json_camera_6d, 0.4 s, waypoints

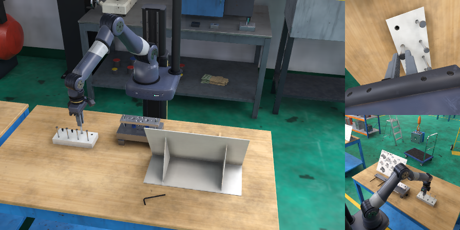R -446 36 1809, -2 82 57, -16 56 -82, 14. Base. Camera 1969, 2 -83 -56
{"arm": {"position": [-0.446, 0.036, 1.809], "rotation": [0.986, 0.106, -0.125, -0.163, 0.556, -0.815], "gripper": 0.014}, "base": [0.000, 0.000, 0.000]}

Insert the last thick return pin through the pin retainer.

{"arm": {"position": [-0.446, 0.028, 1.804], "rotation": [0.987, 0.107, -0.122, -0.161, 0.556, -0.816], "gripper": 0.000}, "base": [0.000, 0.000, 0.000]}
